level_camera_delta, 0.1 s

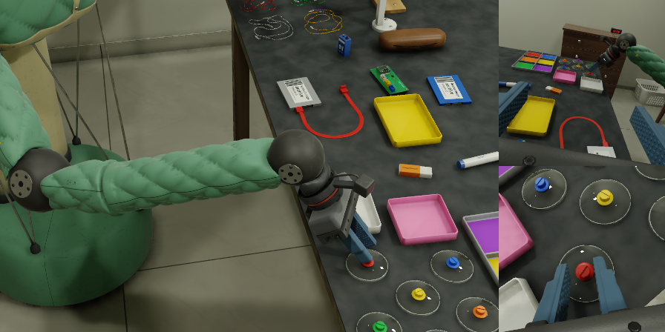R 192 923 835, 58 80 -18, -29 0 -96, 26. L 186 737 1430, 14 11 -98, -99 4 -13, 110. Camera 966, 0 66 75, 100 0 0

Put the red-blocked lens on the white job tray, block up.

R506511499500500499498 L500500500
